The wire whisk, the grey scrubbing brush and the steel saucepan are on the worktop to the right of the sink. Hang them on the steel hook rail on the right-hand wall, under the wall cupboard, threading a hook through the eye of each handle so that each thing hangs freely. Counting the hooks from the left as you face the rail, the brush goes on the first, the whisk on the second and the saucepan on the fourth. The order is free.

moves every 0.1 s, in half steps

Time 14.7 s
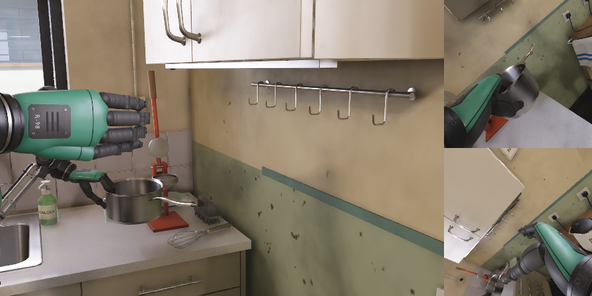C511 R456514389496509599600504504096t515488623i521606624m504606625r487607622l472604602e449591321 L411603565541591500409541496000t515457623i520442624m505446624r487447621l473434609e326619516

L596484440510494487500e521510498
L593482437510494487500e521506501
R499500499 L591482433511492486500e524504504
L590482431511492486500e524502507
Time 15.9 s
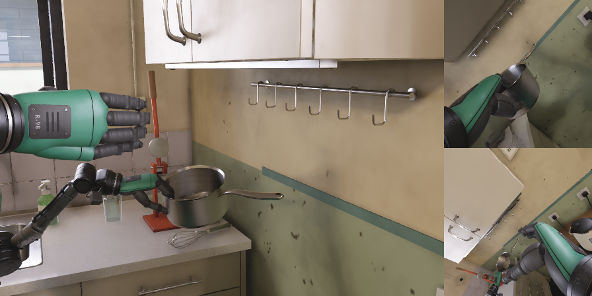C511 R456514389496509599600504504096t515488623i521606624m504606625r487607622l472604602e449591321 L462593522555579527420559491000t515457623i521442624m505447624r487447621l473434609e352622520

L549460402508484480500i499510497r501502499l500502500e600524461
L541456401505484480500e604518451
L532452399504482479500e604512442
L526448399501482479500e603506435
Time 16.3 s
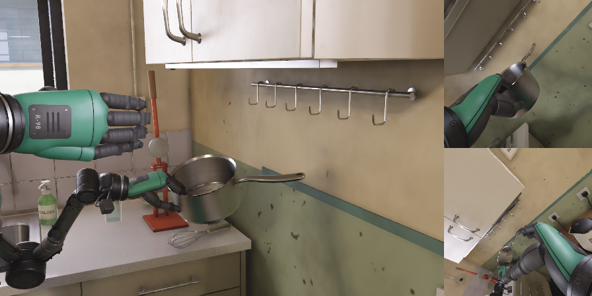C511 R456514389496509599600504504096t515488623i521606624m504606625r487607622l472604602e449591321 L471585502560571536428568485000t515457623i521442624m505446624r488447621l473434609e372627512

L515442399497480480500e604496431
L506438402494478480500e604480431
L495432405490476482500e607460448
L489430414484476482500e603448447
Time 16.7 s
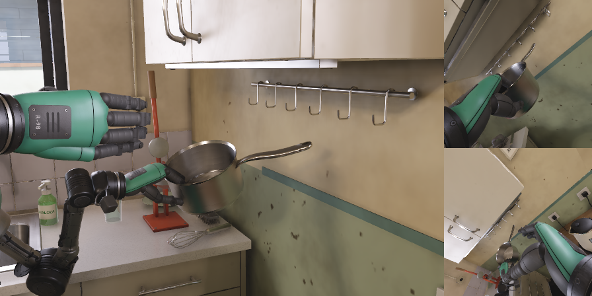C511 R456514389496509600600504504096t515488623i521606624m504606625r487607622l472604602e449591321 L473573483562567542439574471000t515457623i521442624m505447624r488447621l473434609e394623499

L485434429481478485500e588448438
L487442445479480487500e571452436
L491454463482484490500e555456453
L498466479484488493500e539462474
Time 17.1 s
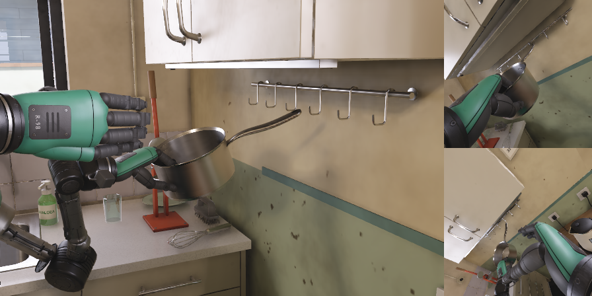C511 R456514389495509600600504504096t515488623i521606624m504606625r487607622l472604602e449591321 L471562471561568540450573452000t515457623i521442624m505447624r488448621l473435609e409614487

L504480493490492496500i500510496l500502499e524470493
L507486501494494497500e514476503
Le506486506
hold
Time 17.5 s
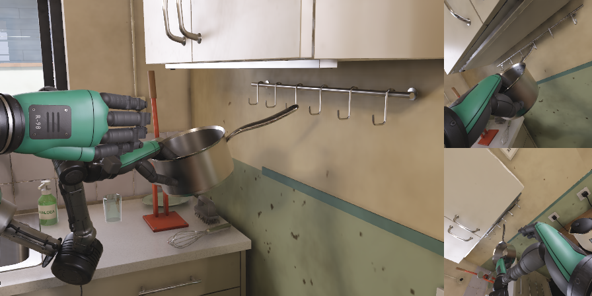C511 R456514389495509600600504504096t515488623i521606624m504606625r487607622l472604602e449591321 L472559470559571539453569445000t515457623i521442624m505447624r488448620l473437608e413609486

hold
L499496499
hold
L500496500e501492504
L501496499e503488511
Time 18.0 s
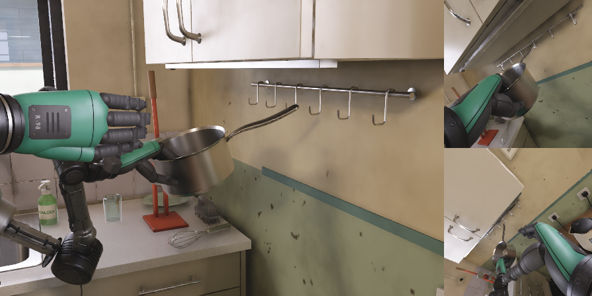C511 R456514389495509600600504504096t515488623i521606624m504606625r487607622l472604602e449591321 L473559470559571539453569445000t515457623i521442624m505447624r488448620l473437608e413609487

L504494499e506484517
L506492500e506484517
L507492501e504486513
L508492500m500508495r500501500e503490506
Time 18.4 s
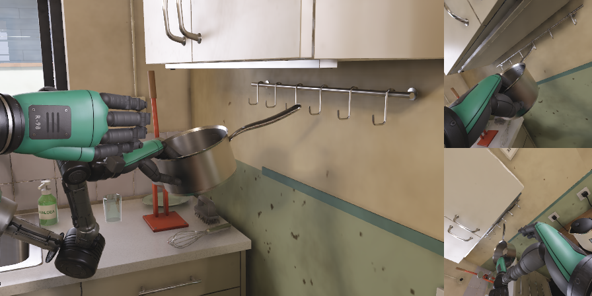C511 R456514389495509600600504504096t515488623i521606624m504606625r487607622l472604602e449591321 L474559470559571539453569445000t515457623i521442624m505447624r488448620l473437608e414607489

L508494500e501490501
L508494500e501494501
L507494501e501494501
L507494501e501496501
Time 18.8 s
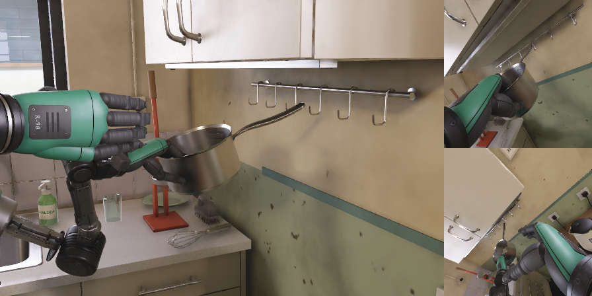C511 R456514389495509600600504504096t515488623i521606624m504606625r487607622l472604602e449591321 L476559471559571539453569445000t515457623i521442624m504447624r488448621l473437608e414606489

L507494501e501496501
L509494503m501507496r499500500l499500500e500496500
L509496503e500496500
L509496503e500496503
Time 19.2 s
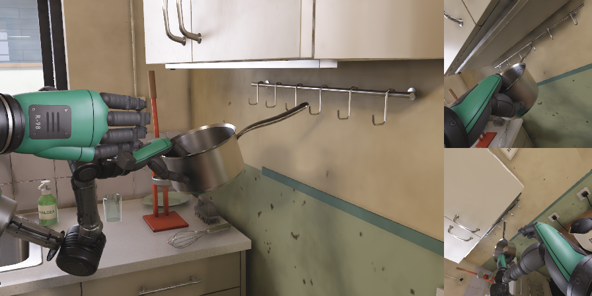C511 R456514389495509600600504504096t515488623i521606624m504606625r487607622l472604602e449591321 L478558471559571539453569445000t515457623i521442624m505447624r487448621l473436608e414606489

L507496501e500496503
L507496504r501499500e500496503
L507496504e500498503
L507496504r501502499e500498503
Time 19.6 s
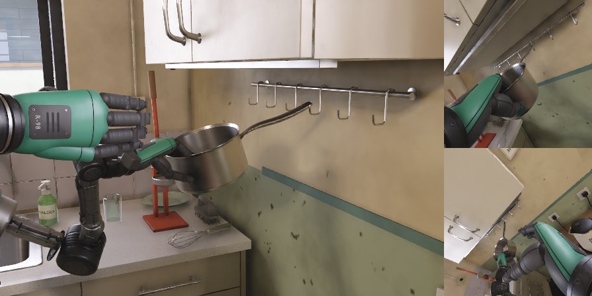C511 R456514389495509600600504504096t515488623i521606624m504606625r487607622l472604602e449591321 L480558472559571539453569445000t516457623i521442624m505447624r488447621l472436608e415606489

L507496504e500496503
L507496504e500496503
L506498503e499498501
L506496503e499498501
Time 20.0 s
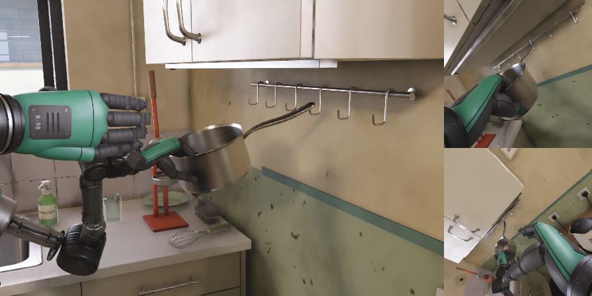C511 R456514389495509600600504504096t515488623i521606624m504606625r487607622l472604602e449591321 L482559473559571539453569445000t515457623i521442624m505447624r488448621l472436608e415606490

Le501496501
L501496501
L497496497
hold
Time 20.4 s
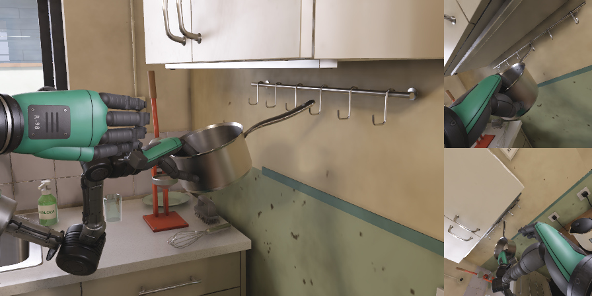C511 R456514389495509600600504504096t515488623i521606624m504606625r487607622l472604602e449591321 L483558473560570539454570445000t516457623i521441624m505447624r488448620l472436608e414606490

hold
L497496500
Lt499472485r500502499l501501500
hold
L499498499
L499500499503498500500
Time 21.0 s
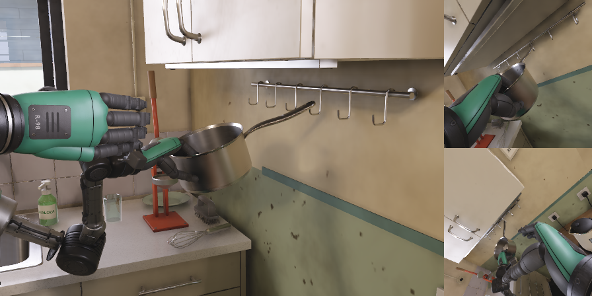C511 R456514389495509600600504504096t515488623i521606624m504606625r487607622l472604602e449591321 L483558473560570539453570445000t515457623i521442624m505447624r488448620l473437608e414606489

L497504500
L496504499
L496506499
L497506500
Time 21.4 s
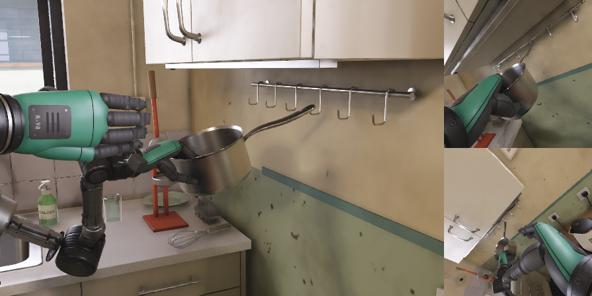C511 R456514389495509600600504504096t515488623i521606624m504606625r487607622l472604602e449591321 L482560473559571539453569445000t515457623i521442624m505447624r488448620l473437608e414606489

L497506500
L497504500
L497502497i500509497r500503499
hold
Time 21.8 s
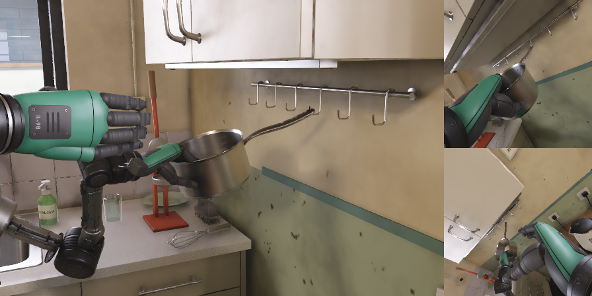C511 R456514389495509600600504504096t515488623i521606624m504606625r487607622l472604602e449591321 L482562473559571539453569445000t515457623i521441624m505447624r488448620l473437608e413608490

hold
L497496500r500501499
hold
hold
Lr501503499
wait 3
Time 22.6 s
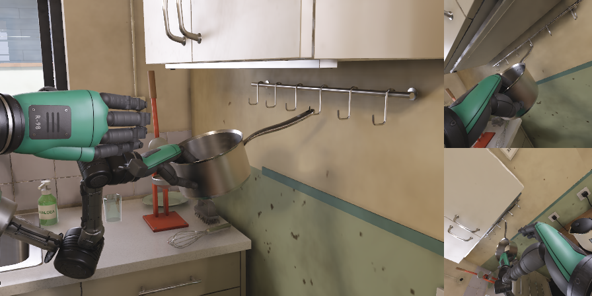C511 R456514389495509600600504504096t515488623i521606624m504606625r487607622l472604602e449591321 L482562473559571539453569445000t516457623i522441624m505447624r488449620l473437608e413608490

L503510500501500490500
L513526501501502482500
L525544500500502475500
L535554501500502469500
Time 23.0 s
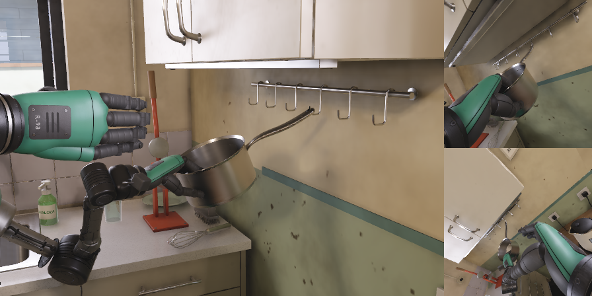C511 R456514389495509600600504504096t515488623i521606624m504606625r487607622l472604602e449591321 L486568473567565537461573444000t516457623i522441624m505447624r488449620l473437608e409613491

L545564500498504462500
L555570501498504459500e452538523
L562568502498506456500e462526519
L568566505498506456500e475516512
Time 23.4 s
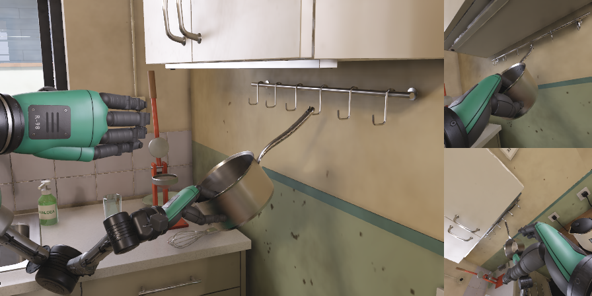C511 R456514389495509600600504504096t515488623i521606624m504606625r487607622l472604602e449591321 L498582473583545533479580443000t515457623i522441624m505447624r488449620l473437608e400621495

L572560506498506456500e489508503
L578556506500506458500e507498493
L581550506498506456500e522488483
L584544506498506456500e536480471
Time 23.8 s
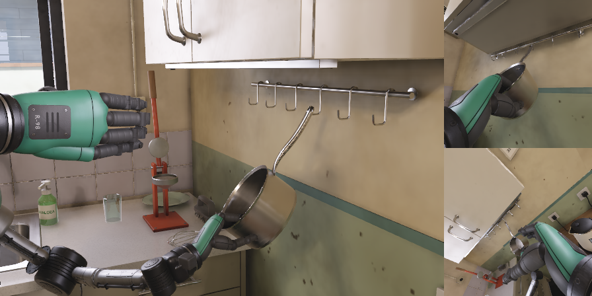C511 R456514389496509600600504504096t515488623i521606624m504606625r487607622l472604602e449591321 L515593474594521528499582442000t515457623i522442624m505447624r488449620l473437608e400621494

L578534506498506462500e545472466
L571524505500506466500e549466459
L555514504498504473500r500503498l499500500e546462459
L540506502498502479500e542462466
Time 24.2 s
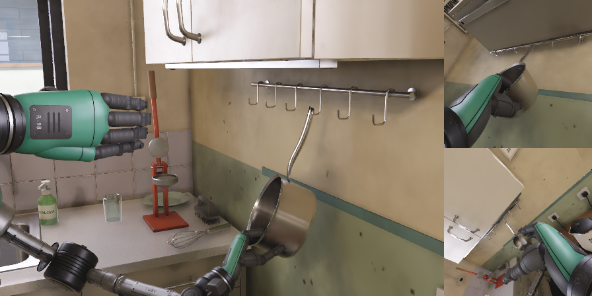C511 R457514389496509600600504504096t515488623i521606624m504606625r487607622l472604602e449591321 L529599474597502523512580442000t515457623i522442624m505447624r488449620l473437608e409615486

L520498503498500487500e525474480
Le511488491
L499490501500500497500
hold
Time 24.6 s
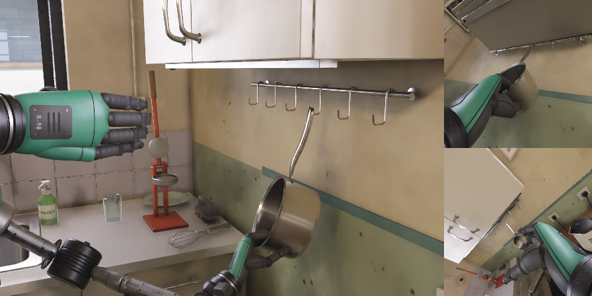C511 R457514389495509600600504504096t515488623i521606624m504606625r487607622l472604602e449591321 L531599474597499523515580441000t515458623i522442624m505447623r488449620l473437608e412612484

hold
L499496501
L500500500e507490499
L501502499e510488498
L500506497497498500500t500478490i499506498m500505498e507490499
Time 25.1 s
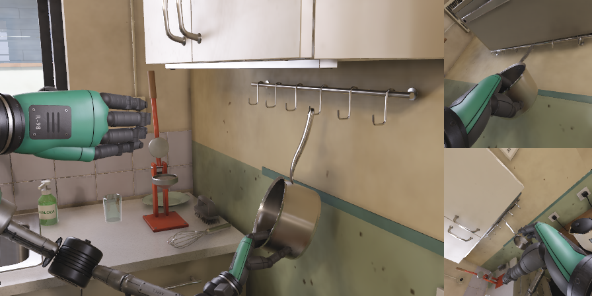C511 R456514389495509600600504504096t515488623i521606624m504606625r487607622l472604602e449591321 L531600474597498523515580441000t515457623i522442624m505447623r488449620l473437608e413610484

Lt500492497i500502499m500502499r500501500e504496499
Lt500501500i500499500m500499500r500499500l500499500
Lt500501500m500499500r500499500l500498500
Lt500501500i500498500m500498500r500498500l500498500
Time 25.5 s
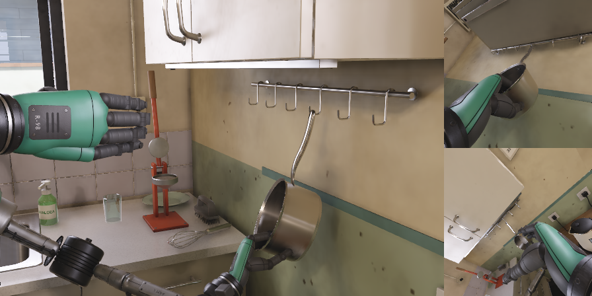C511 R456514389495509600600504504096t515488623i521606624m504606625r487607622l472604602e449591321 L531600474597499523515579440003t515460624i521440624m505446624r488448620l473436608e413610484

L499500501500500500500t500501500i500498500m500498500r500497500l500497500
Lt499506499i500494500m500494500r500492500l500494500
Lt499515500i500487501m500488501r500489501l500489501
Lt500519501i500483501m500486501r500485501l500486501
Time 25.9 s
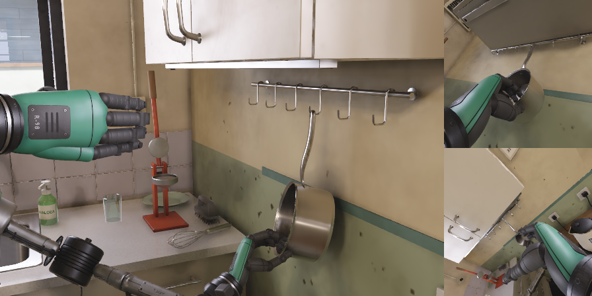C511 R456514389495509600600504504096t515488623i521606624m504606625r487607622l472604602e449591321 L531600474597499523515579440017t515467624i522433625m505439624r488440620l473428609e413610484

Lt500515501m499486501r500489501l500492500
L499500499i500496500r500489501l500496500
Lt500503500i500501500l500501500
Li499503500l500502500
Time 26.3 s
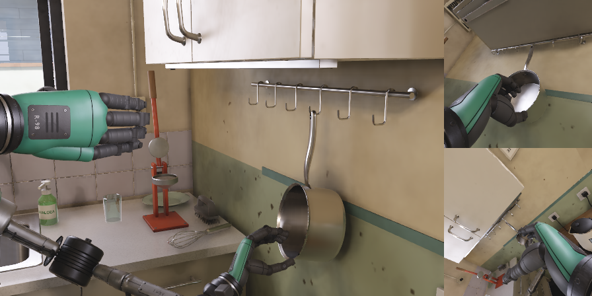C511 R456514389495509600600504504096t515488623i521606624m504606625r487607622l472604602e449591321 L531601474597499523515579440043t515482625i522422625m504425625r488425622l472420609e413610484

Lm500499500
Li500501500r500499500
L492496500
L480492500
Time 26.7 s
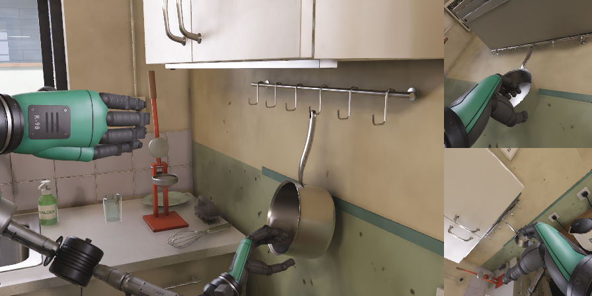C511 R456514389495509600600504504096t515488623i521606624m504606625r487607622l472604602e449591321 L531600474597499523515579440043t515482625i521424625m504424625r488424622l473422609e413610484

L466486500
L458480500
L448478499
L443476501
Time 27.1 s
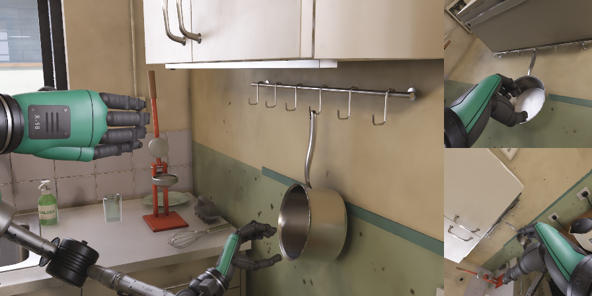C511 R456514389495509600600504504096t515488623i521606624m504606625r487607622l472604602e449591321 L523597473597499523515579440043t515482625i521424625m504424625r488424622l473422609e408614491

L446478501
L455480500
L465486499
L476488499
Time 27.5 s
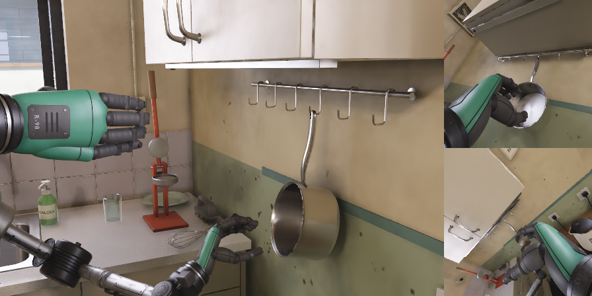C511 R456514389495509600600504504096t515488623i521606624m504606625r487607622l472604602e449591321 L513593473597500523515579440043t515482625i521424625m504424625r488424622l473422609e402618497

L487494499
hold
hold
L500498500
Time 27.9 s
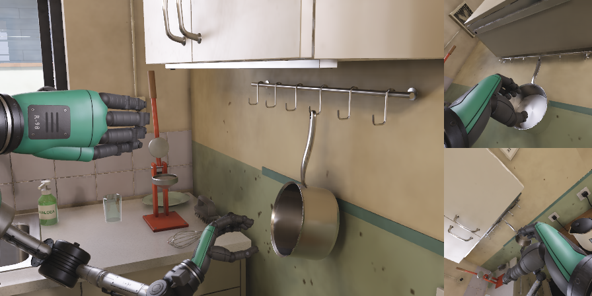C511 R456514389495509600600504504096t515488623i521606624m504606625r487607622l472604602e449591321 L511593473597499523515579440043t515482625i521424625m504424625r488424622l473422609e401618498

hold
hold
hold
hold
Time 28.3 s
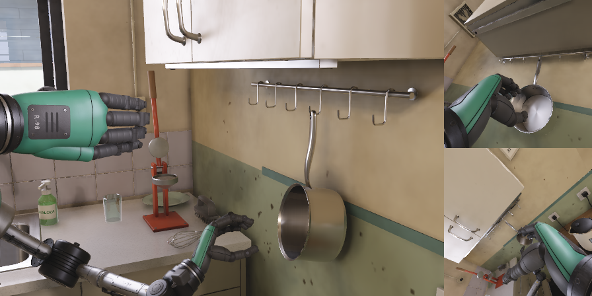C511 R456514389495509600600504504096t515488623i521606624m504606625r487607622l472604602e449591321 L511593473597499523515579440043t515482625i521424625m504424625r488424622l473422609e401618498

hold
hold
hold
hold
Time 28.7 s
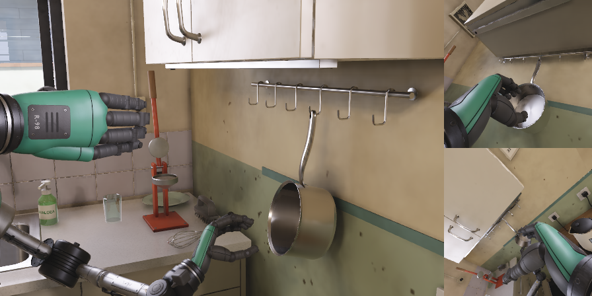C511 R456514389495509600600504504096t515488623i521606624m504606625r487607622l472604602e449591321 L511593473597499523515579440043t515482625i521424625m504424625r488424622l473422609e401618498

hold
Lt500502500i500498500
Lt500509501i501489502m500494501r500509497l500503500
Lt500520501i501482502m501483502r501527483l503519495
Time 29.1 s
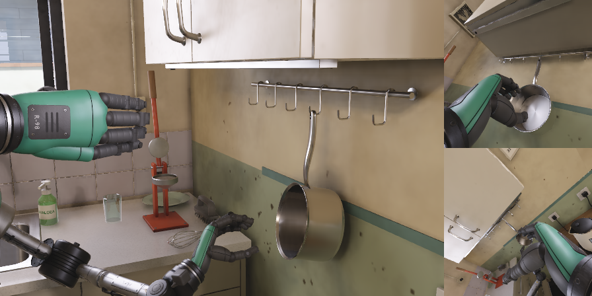C511 R456514389495509600600504504096t515488623i521606624m504606625r487607622l472604602e449591321 L511593473597499523515579440049t515485625i521420626m504422626r488426621l473422609e401618498

Lt500525499i502476499m502475501r502534463l506534479
Lt501520497m502477498r502523452l506534458
Li501490497m501487498r501508465l502518461
Lt500504499l500502477
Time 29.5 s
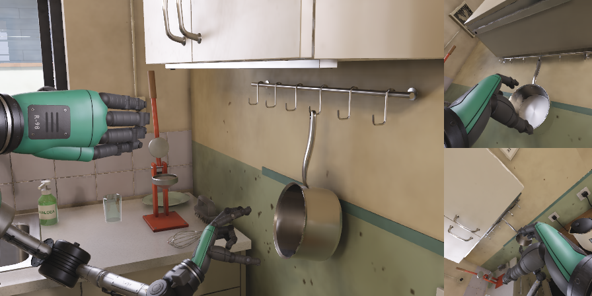C511 R456514389495509600600504504096t515488623i521606624m504606625r487607622l472604602e449591321 L511593473597499523515579440096t515511623i523396625m506395625r490460571l478463569e401618498

Lr500499496l501500494
Lr500500499l501500498
Lr500500499l501500498
Ll500499497
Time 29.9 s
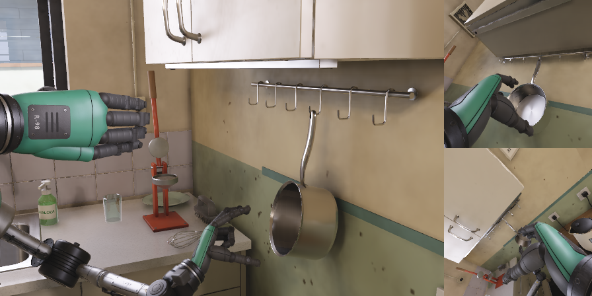C511 R456514389495509600600504504096t515488623i521606624m504606625r487607622l472604602e449591321 L511593473597499523515579440096t515512623i523394624m506394625r490460566l479462562e401618498

hold
hold
hold
hold
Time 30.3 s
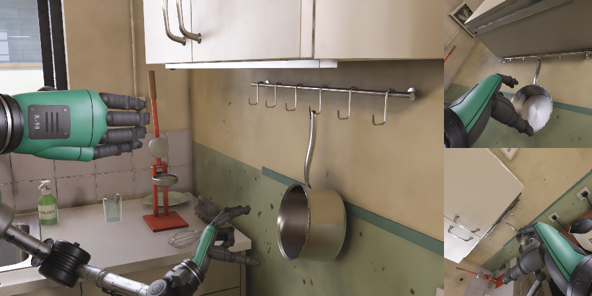C511 R456514389495509600600504504096t515488623i521606624m504606625r487607622l472604602e449591321 L511593473597499523515579440096t515512623i523394624m506394625r490460566l478461560e401618498

hold
hold
hold
hold
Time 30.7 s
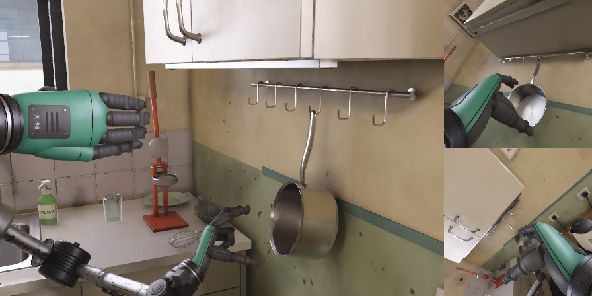C511 R456514389495509600600504504096t515488623i521606624m504606625r487607622l472604602e449591321 L511593473597499523515579440096t515512623i523394624m506394625r490460566l478461560e401618498

hold
L484498502503504506500t500498501i500506502m500502500
L469496503507508510500t500493501i500512501m500508500
L452496512511510514500t500489501i500515501m500512500e454498561
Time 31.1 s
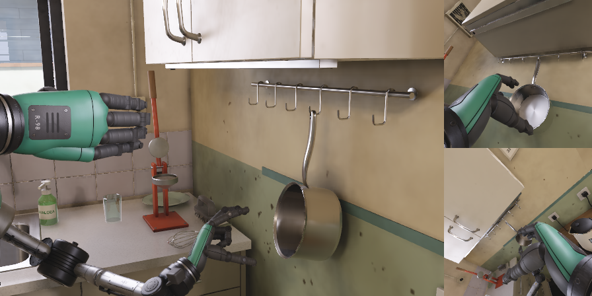C511 R456514388495509600600504504096t515488623i521606624m504606625r487607622l472604602e449591321 L509592473598502521511581442095t515509624i523401626m506397625r490460566l478461560e398619501

L445496519517512520500t500487501i500511500m500512500
L444494532521514524500t500488500i500510500m500512500
L448490542526512528500t500489500i500511500m500512500
L460480556529510528500t500489500i500511500m500512500
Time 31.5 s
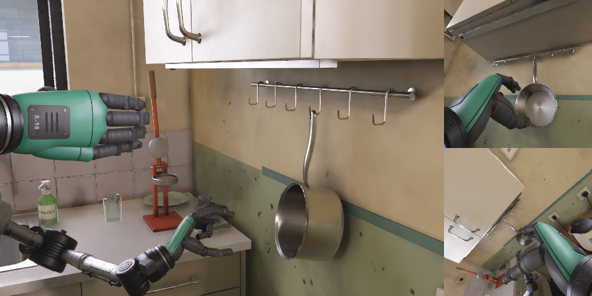C511 R456514389495509600600504504096t515488623i521606624m504606625r487607622l472604602e449592321 L498592479598515514493588453063t515493625i523417626m506414625r490460566l478461560e386616517

L472472565530508527500t500489500i500504500m500512500
L485462578531506525500t500491500i500505500m500505500e447430577
L495458588533506524500t500498500m500504500e450420571
L501456596531508525500t500497500e447414563
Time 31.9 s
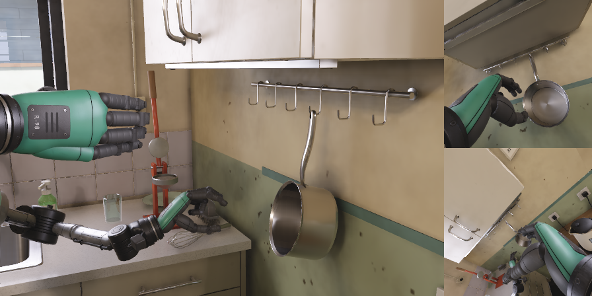C511 R456514389495509600600504504096t515488623i521606624m504606625r487607622l472604602e449591321 L494586494594530515475593474043t515483625i523425626m506424625r490460566l478461560e375603532

L504460602529510525500t500496499i500503499m500504499l500500499e445416553
L501462599526510525500t500499500i500501500m500501500
L497468592521510524500t500499500l501500500
L492472576514510520500t500501500i500499500
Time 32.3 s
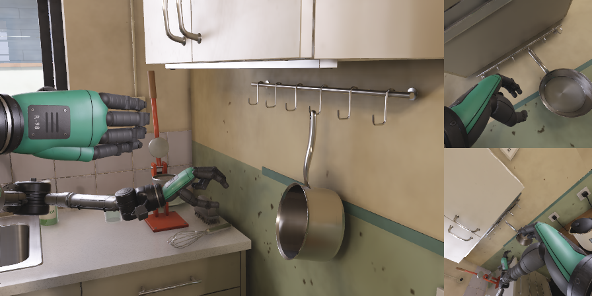C511 R456514389495509600600504504096t515488623i521606624m504606625r487607622l472604602e449591321 L494580513589543515458590493040t515481624i523426626m506426625r490460566l478461559e364588541

L491480561510510515500
L489486545507508510500
L490490533506504506500
L495494517
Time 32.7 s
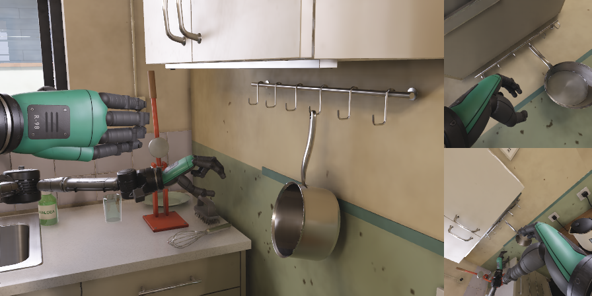C511 R456514389495509600600504504096t515488623i521606624m504606625r487607622l472604602e449591321 L492577524586549513450587501040t515481624i523426625m506426625r490460566l479461560e358581543

hold
L500500500
hold
hold
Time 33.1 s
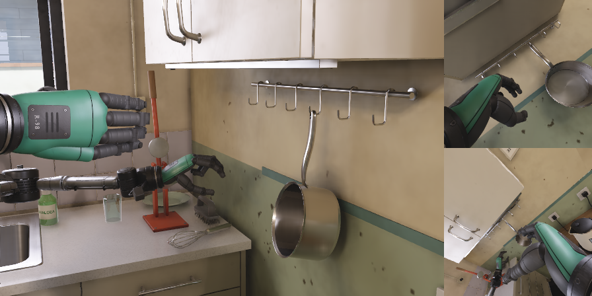C511 R456514389495509600600504504096t515488623i521606624m504606625r487607622l472604602e449591321 L492577524586549513450587501040t515481624i523426625m506426625r490460566l479461560e357581543

hold
L500500500
hold
hold
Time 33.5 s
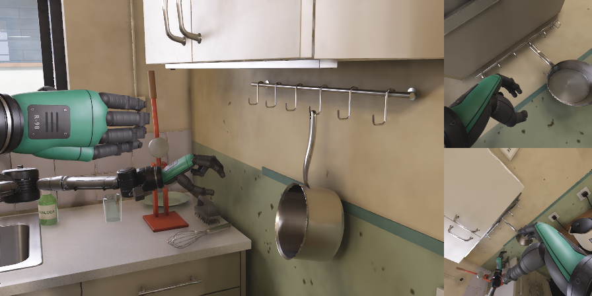C511 R456514389495509600600504504096t515488623i521606624m504606625r487607622l472604602e449591321 L492577524586549514450587501040t515481624i523426625m506426625r490460566l479461560e358581543

L500500500
R500504500 L501508501e501512499
R501518501e499518496 L501522501499500501500e503540497
R504536501e499534493 L503540500e506568497
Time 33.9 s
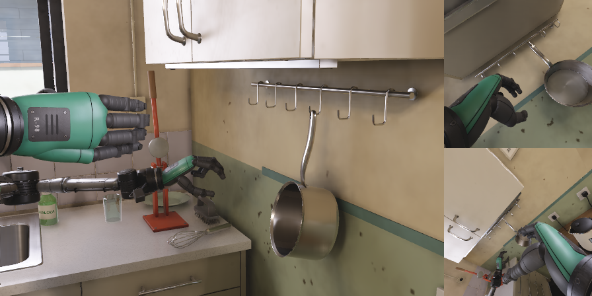C511 R456516389496509600600503504096t515488623i521606624m504606625r487607622l472604602e449593321 L492578525586550514450587501040t515481624i523426625m506426625r490460566l479461560e358584543

R506550503499500501500e501548493 L503554500e506588497
R506558503e506556500 L504560501e506594494
R503552500e507552501 L501554501500500500500e504584496
R500548500e509548503 L500550500e504576499
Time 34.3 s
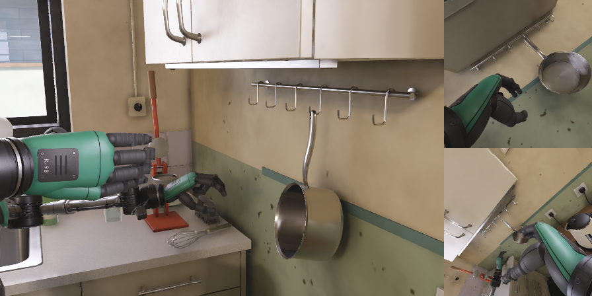C511 R457527389496509599600504504096t515488623i521606624m504606625r487607622l472604602e449603321 L493590525585551513449586500040t515481624i523426625m506426625r490460566l479461560e359601542

R497542500e508542497 L497540500e504566499
R499542501e508540497 L499540499e506564500
R499538499e508538497 L500538500e506564500
R499540499e510538498 L500540500e507568498
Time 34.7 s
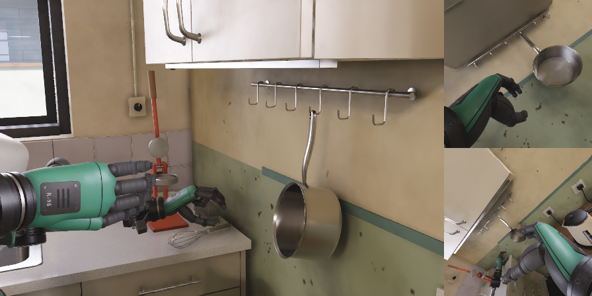C511 R457535389496509599600504504096t515488623i521606624m504606625r487607622l472604602e451612321 L493599524585550513449586500040t515481624i523426625m506426625r490460566l479461560e360614542

R497540497e511538497 L500538500e507572498
R496532499e508530491 L497528500e508570500
R493516499501500499500e505516489 L496512499501500499500e510558498
R494502497 L496498499e506534497
